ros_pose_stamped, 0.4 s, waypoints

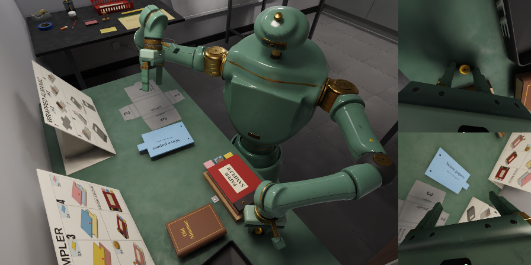R 395 -352 266, 41 11 -91, 87 25 42, 110. L 591 162 14, 0 1 -100, 44 -90 -1, 41. Base. Camera 926 138 773, -59 -33 -74, -49 87 0
right_pose: {position: {x: 0.3954, y: -0.3519, z: 0.2656}, orientation: {x: 0.589, y: 0.779, z: 0.173, w: 0.131}}
right_gripper: {position: 0.1100}
left_pose: {position: {x: 0.5906, y: 0.1625, z: 0.0142}, orientation: {x: -0.974, y: -0.225, z: 0.000, w: 0.004}}
left_gripper: {position: 0.0408}
base: {forward: 0.0000, left: 0.0000, turn_left: 0.000}

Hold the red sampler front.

left_pose: {position: {x: 0.5902, y: 0.1624, z: 0.0349}, orientation: {x: -0.974, y: -0.226, z: 0.000, w: 0.004}}
left_gripper: {position: 0.0435}
